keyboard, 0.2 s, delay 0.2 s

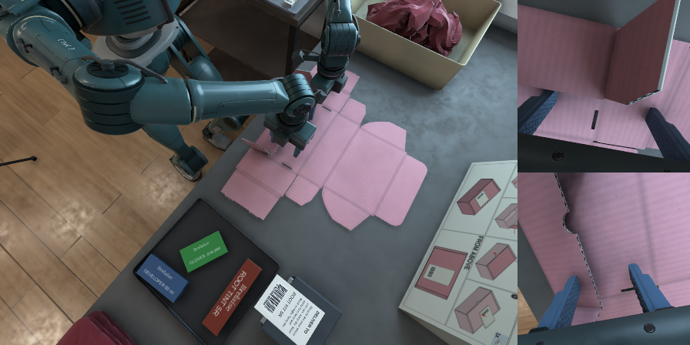R 54 620 314, -2 100 1, 80 2 -60, 61. L 161 637 462, 1 100 -1, 58 0 81, 110. Base. Camera 652, -2 93 36, 100 3 0

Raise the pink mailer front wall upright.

R> x1
